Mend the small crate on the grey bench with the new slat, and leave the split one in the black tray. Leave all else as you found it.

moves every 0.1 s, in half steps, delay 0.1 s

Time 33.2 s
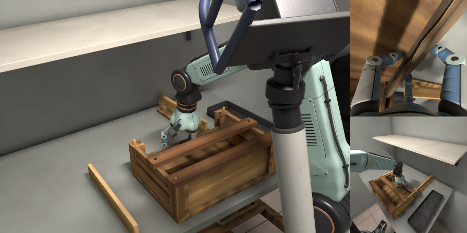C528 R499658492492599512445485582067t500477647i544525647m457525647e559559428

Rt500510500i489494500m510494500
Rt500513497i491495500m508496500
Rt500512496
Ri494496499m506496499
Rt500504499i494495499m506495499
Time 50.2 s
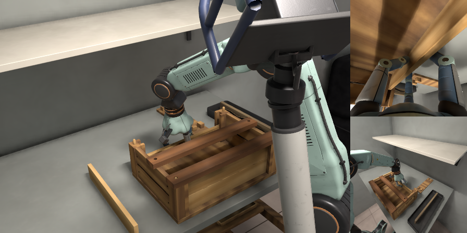C528 R498658492514597519445491583036t500495645i530518648m468519646e552562432

hold
hold
Rt500490501i510506500m490506500
Rt500493499i513508501m487508501
Rt500493499i513508501m487508501
Rt500493498i512507500m487508500
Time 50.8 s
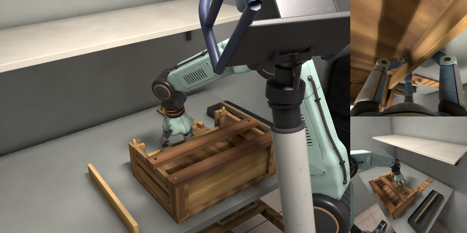C528 R498659492514597520445491583049t500489645i536522648m462522647e552562432

Rt500489501i508504499m493504499
Rt500487502i504502498m498501499
Ri501500499
hold
hold
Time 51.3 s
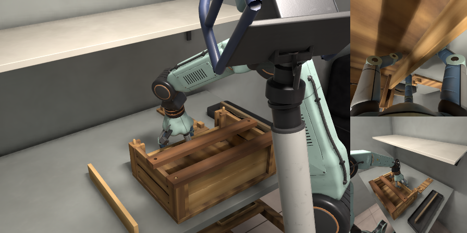C528 R498659492514597520445491583074t500476646i547528647m452528647e552562432

R500482500
R500460500
R500442498
R497432497500496500500
R485432484498486500500
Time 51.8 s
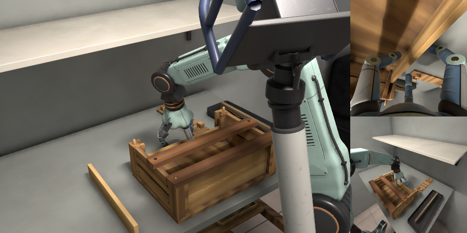C528 R498651492513597520445491583075t500474646i547528647m453527647e554561430

R471434467496474501500
R456438449494462501500
R444444438493452503500
R436456430493446505500
R430466427491444504500
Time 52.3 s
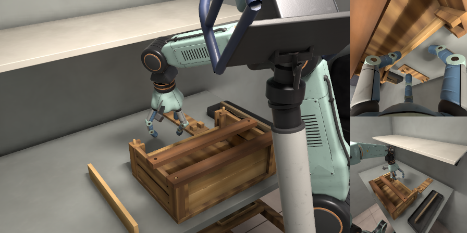C528 R489633481507598519424493564075t500474646i547528647m453527647e558559426

R429480426491442502500
R426492428491442504500
R430504429491444504500
R432516429491444504500
R433530434491444504500
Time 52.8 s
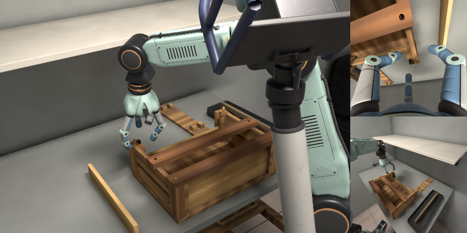C528 R469628461495599512402493516075t500474646i547528647m453527647e554560425

R438540439491444504500
R447552443491446504500
R454560449491448504500
R462560459491456504500
R471554467493464505500
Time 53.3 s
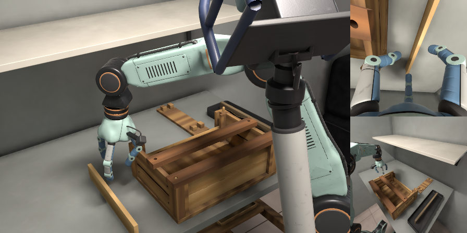C528 R453640444489599500407490465075t500473646i547528647m453527647e543564426

R481542477495474503500
R489530485498484502500
R494518492498492502500
hold
hold
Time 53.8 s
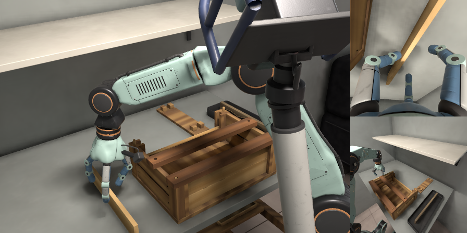C528 R448650438488599494417486446075t500473646i547528647m453527647e538567427

R500500500
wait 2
R501514504
R503528507
R505536507
R505538507
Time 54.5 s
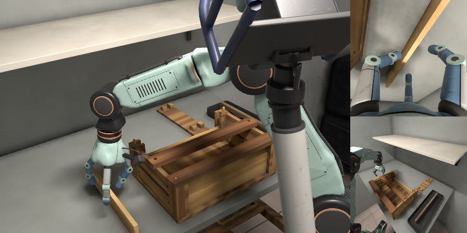C528 R448653439488599493417486446075t500473646i547528647m453527647e537567427

R503534507500498502500
R503528505
R501514504
hold
R500500500
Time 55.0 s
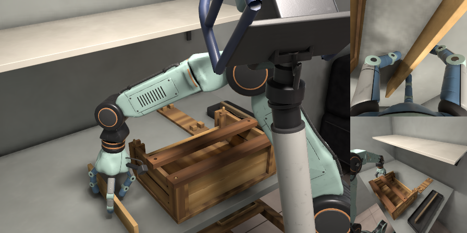C528 R448661440487599493418485445075t500473646i547528647m453527647e536568428

hold
Rt500509501i492495500m508495500
Rt500508502i488493500m511493500
Rt500508502i488493500m511494500
Rt500511499i489494500m510494500
Rt500513497i492495500m509495500
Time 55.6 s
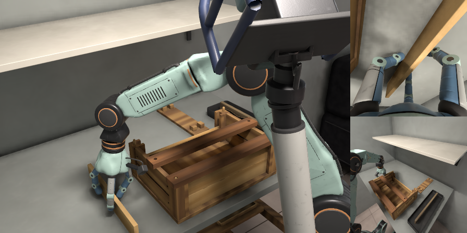C528 R448661440487599493418485445055t500481648i538522647m461522647e536568428

Rt500512496
Rt500507498
Rt500506498i497498499
Rt500508498i496497499m503498500
Rt500509496i495495498m504496500
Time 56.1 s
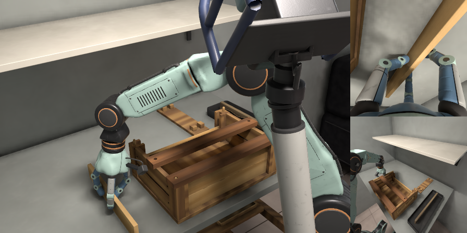C528 R448661440487599493418485445036t500494646i530519647m469518647e536568428

Rt500509496i495493498m505495500
Rt500508495i495491497m505493498
Ri495489497m505491498
hold
hold
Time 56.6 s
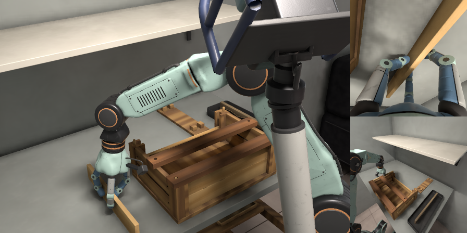C528 R448661440487599493418485445033t500494646i529517646m472518647e536568428

hold
hold
R500486500
R500470502500502500500
R503450507500506500500
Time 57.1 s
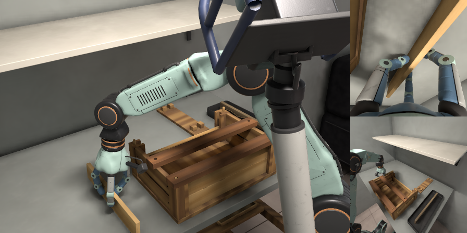C528 R448659440487599493418485445033t500494646i529516646m472517647e536568428

R505432515500512500500
R511414531500524500500
R518404547502536500500
R525402561502546502500
R534406569502552502500
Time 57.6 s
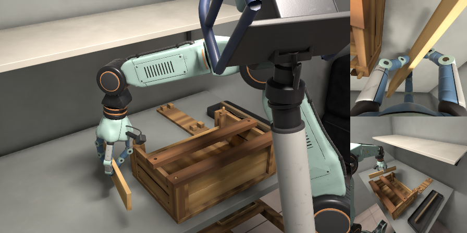C528 R452638449485599497408485465032t500494646i529516646m472517647e543565427

R545416574500558502500
R555434572500560500500
R564454572498560500500
R570474569498560500500
R579492567497562497500
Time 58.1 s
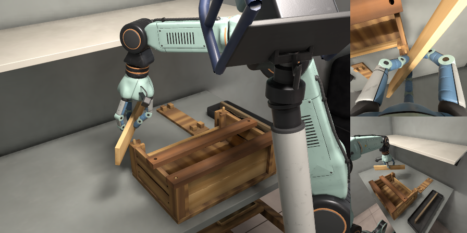C528 R466619469484599504403483520032t500493646i529516646m472517647e553561427

R583504566497562497500
R582514562497558497500
R581520559497556497500
R574526552497550497500
R560528542497540495500
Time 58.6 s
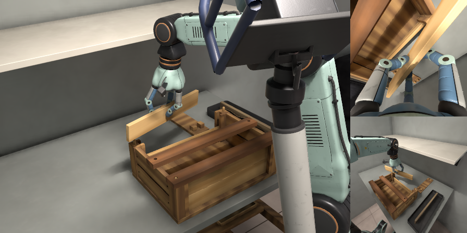C528 R489622486489599507429487569032t500493646i529516646m472517647e561558425

R540526530499528496500
R525520518498518498500
R514512509500510498500
R507506506
hold
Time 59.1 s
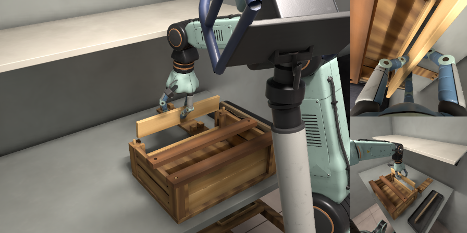C528 R498628492493599508444489582032t500493646i529516646m472517647e562558425

R500500500500500500500
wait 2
R500504498497504497500
R500508498493508494500
R500510500495508495500
R500510500
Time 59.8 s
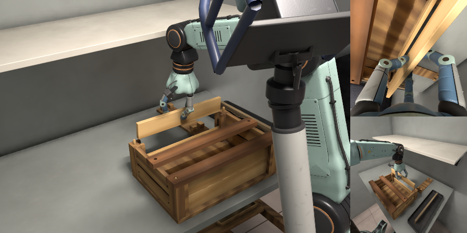C528 R498629492495600506446492584032t500493646i529516646m472517647e561558426

R502510500
R502510500
R502508502
R503506503
R502508500500500498500
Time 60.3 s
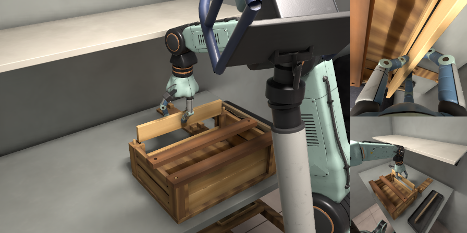C528 R498632492496600505448494585032t500493646i529516646m472517647e560559427

R500510500503500497500
R498514500
R498514498
R498508498
R500504500
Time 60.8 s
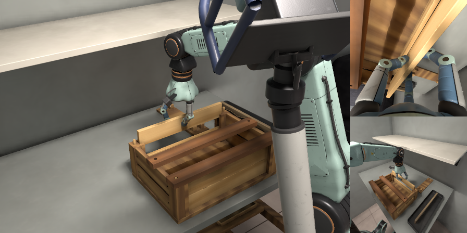C528 R498635492498600506448494585032t500493646i529516646m472517647e560559427

hold
hold
hold
R500512500
R500524500
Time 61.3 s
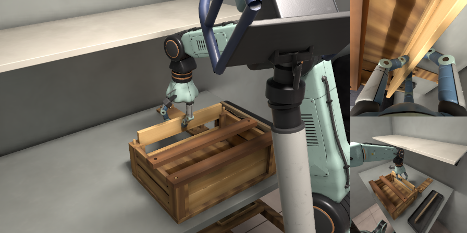C528 R498636492497600506447493585032t500493646i529516646m472517647e560559427

R500532500
R500534500
R500530500
R500520500
R500510500
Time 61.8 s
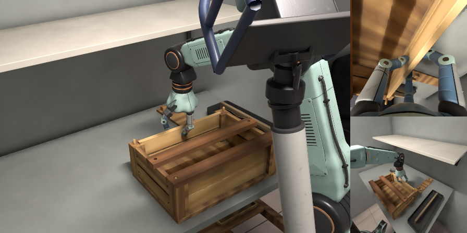C528 R498644492498600506447494585032t500493646i529516646m472517647e558560429

hold
hold
Rt500493499i512507502m488507502
Ri513508502m487508502
Rt500493499i513508502m487508502
Rt500493498i513508500m486508500
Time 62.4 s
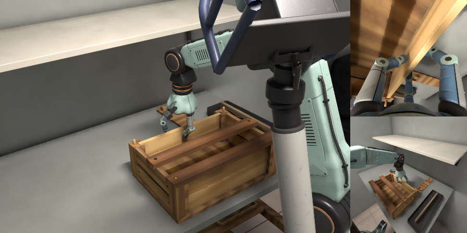C528 R498645492498600506448493585050t500488645i538521648m463523649e558560429

Rt500490500i513508500m486507500
Rt500488502i512507500m486507499
Rt500485503i508505500m489505499
Rt500487502i506504500m491504499
Ri505504500m494503500
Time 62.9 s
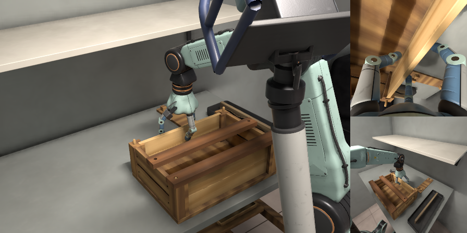C528 R498645492498600506448493585086t500472646i554530648m445532649e558560429

Rt500496500i505503500m495503500
Ri505503500m495503500
Ri505503500m495503500
R500498500i504503500m495503499
R500482500i504503500m495503499
R500462500i504502500m495503499
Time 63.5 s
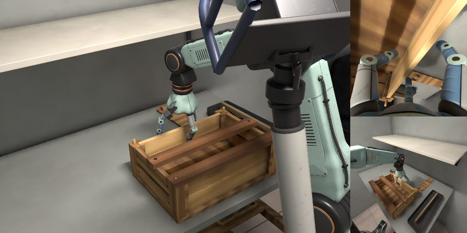C528 R498644492498600506448494585105t500466647i562536648m435537648e558560429

R503450497i505502499
R506444491i505502499m497502499
R516450475500498500500i505503499
R528458457
R543462438500496500500
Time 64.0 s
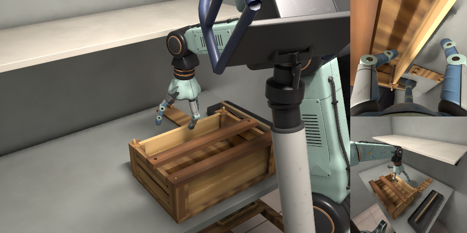C528 R501631488497600506447493584114t500466647i570540647m430541647e562558425

R552468426502496502500t500501500
R552484426
R546502434500498502500
R531514456500496500500t500501499
R518516473500498500500
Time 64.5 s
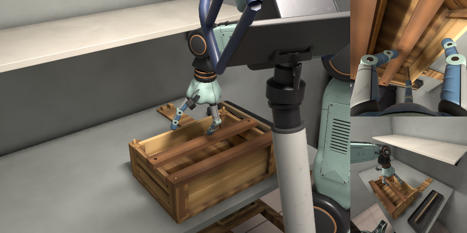C528 R513627470495600508445490583115t500467647i571541647m430541647e579554409

R507512487
R503506495t500501500
R502502498500500500500
hold
R500500500
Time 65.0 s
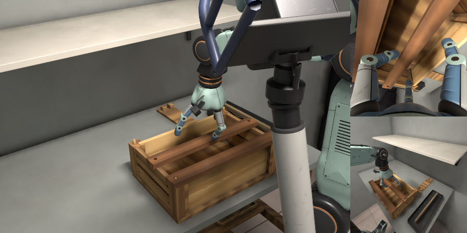C528 R515629467495600508444490582114t500468646i571541647m430541647e583554406

Rt500499500
R500504500t500500499
R501516496
R503530495
R503534495
R503532495
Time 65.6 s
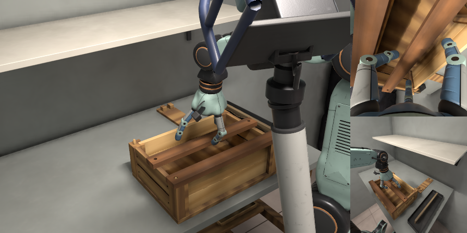C528 R516634466495600508444490582114t500468645i571541647m430541647e583554406

R503518497
hold
R500500500
hold
Rt500506501i503501498m499500499
Rt500502503i499500500m503498501
Rt500502503i499499500
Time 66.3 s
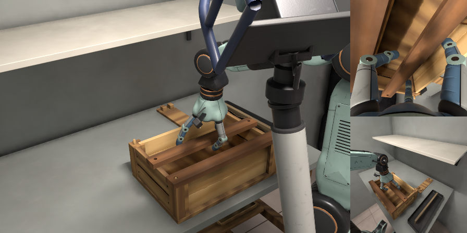C528 R516637466495600508444490582113t500469645i571541647m430541646e583554406

Rt500503503i497498501m504498501
hold
Rt500505501i497499500m502499500
Rt500507500i497499501m503499501
Rt500507499i497499500m503498500
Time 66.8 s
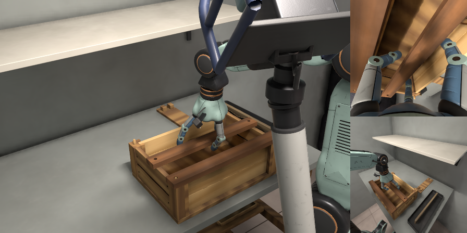C528 R516637466495600508444490582105t500475649i569539647m434538647e583554406

Rt500508499i497498500
Rt500508499m502499500
Rt500508498i497498500m503498500
Rt500508498i496497501m503498500
Rt500509497i495496501m503497500
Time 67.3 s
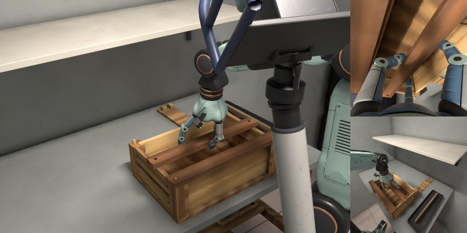C528 R516637466495600508444490582092t500485648i564538647m437537648e583554406

Rt500510497m504496501
Rt500511496m505494501
Rt500512494
Rt500513493m504494501
Rt500513493i498495501m503494501
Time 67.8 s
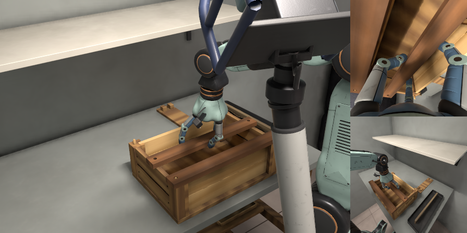C528 R516637466495600508444490582088t500488648i562538647m439537647e583554406

hold
hold
R500488500
R497476503
R487468520
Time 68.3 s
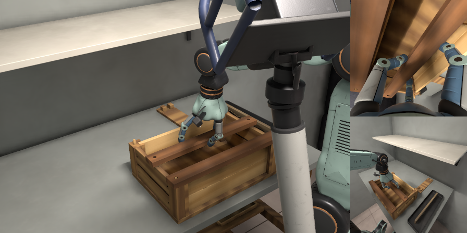C528 R516635466495600508444490582088t500489647i562540647m439538647e583554406

R475468537
R458470558
R449476572
R448488576
R453498569
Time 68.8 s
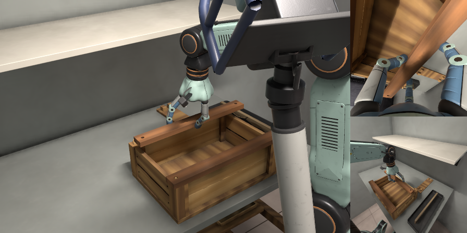C528 R506627480495600508444491582088t500489647i562540647m439538647e573555414

R469510548
R482518527
R491512512
R495506505
hold
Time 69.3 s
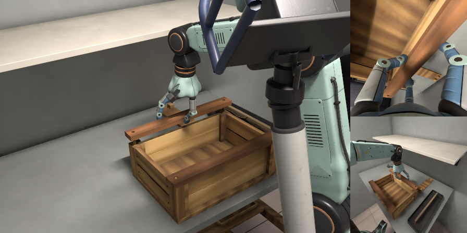C528 R500630490495600508444491582088t500489647i562540647m439538647e563557424

R500500500
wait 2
R502502500
R502506502498502500500
R501508504
R502508502498500500500
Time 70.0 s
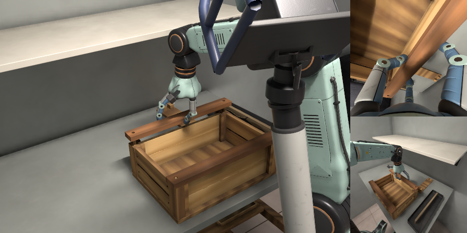C528 R500631490495600508445491583088t500489647i562540647m439538647e563558424

R502508500
R500510500
R500510500
R500510500
R500510500
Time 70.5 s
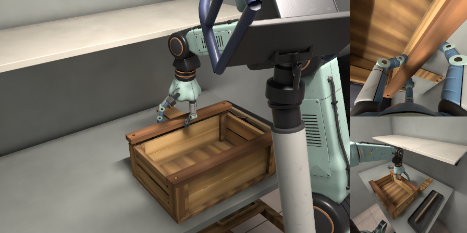C528 R500634491495600507445492583088t500489647i562540647m439538647e562558425

R500510500
R500510500
R500510500
R500508500
R500504498
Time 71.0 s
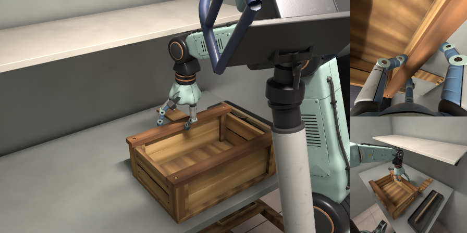C528 R500637491495600507445492583088t500489647i562540647m439538647e562558425

hold
R500500500
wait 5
Rt500496499i497498502m503498502
hold
Rt500496499
Rt500496499i497498502m503498502
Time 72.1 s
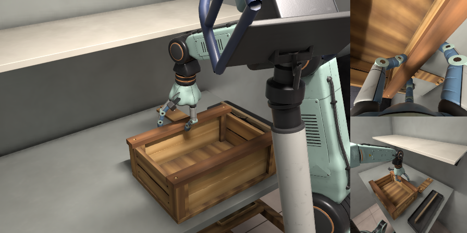C528 R500637491495600507445492583089t500487646i561540648m440539648e562558425

Rt500496499m503497502
Rt500495499m502497502
Rt500493500i501499501m499497501
hold
hold
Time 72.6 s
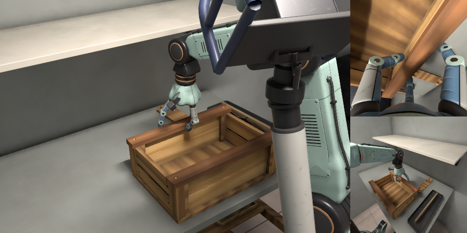C528 R500637491495600507445492583092t500480645i560540649m441538649e562558425

hold
hold
R497492503504500501500t500495501i504502499m497502499
R496480507505500503500t500501500i499500500m501500500
R499464504t500497500i501501500m498502500
R506450493t500474500i504500499m494502499
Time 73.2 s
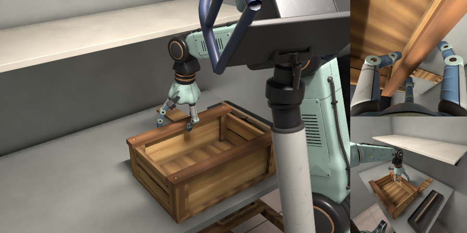C528 R499635491494599509445489583099t500474646i563541649m439539649e562558425

R519446471t500455502i507500498m491502498
R532446450t500447501i507500498m492501498
R545442430498500498500t500466499i505501498
R551438421497500497500i503501499
R550446425497500497500t500496498m498500499
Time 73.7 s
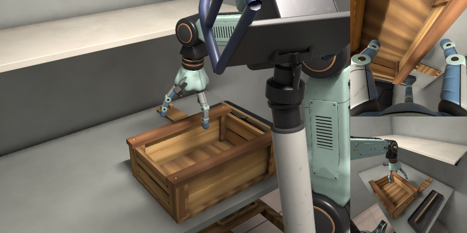C528 R506620481494599509445489582142t500422648i569540647m431541647e572555415

R544456434497500497500
R534468450t500499500i501500500
R522480466
R510492484
R503498495
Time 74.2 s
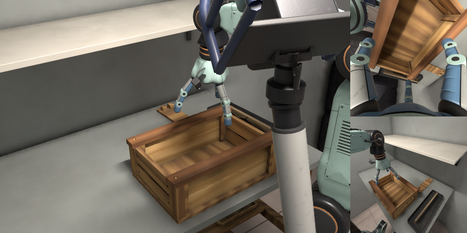C528 R516610465495600508445491583142t500418646i571541647m429540647e585554405

R500500500498500500500
hold
hold
hold
hold
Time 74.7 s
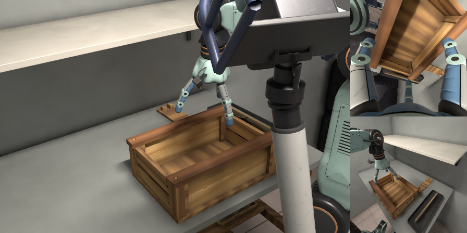C528 R517609465495600507445491583142t500418647i571541647m429541646e585554405

hold
hold
hold
hold
hold
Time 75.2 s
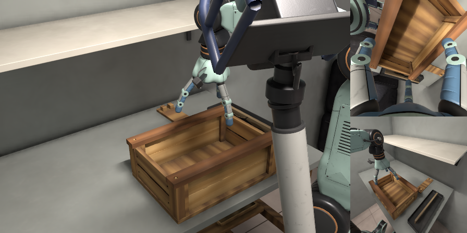C528 R517609465495600507445492583142t500418647i571541647m429541646e585554405

hold
hold
hold
hold
hold
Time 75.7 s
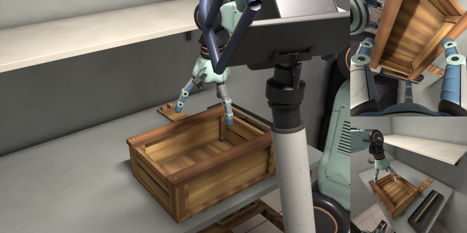C528 R517609465495600507445492583142t500418647i571541647m429541646e585554405

done
